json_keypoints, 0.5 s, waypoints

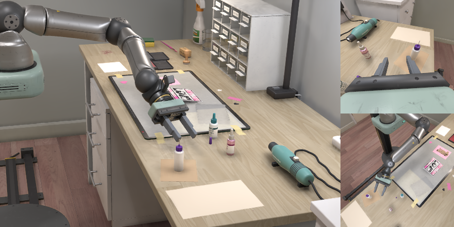R 500 -509 64, 30 -83 -48, -92 -38 9, 50. Camera 18 -1928 742, 27 89 -38, 96 -28 2
{"arm": {"points": [463.7, -410.1, 121.0, 531.8, -495.7, 60.5, 467.5, -522.6, 66.7]}}

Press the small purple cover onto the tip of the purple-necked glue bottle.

{"arm": {"points": [509.8, -410.6, 154.9, 578.0, -448.0, 61.4, 553.1, -479.2, 64.2]}}
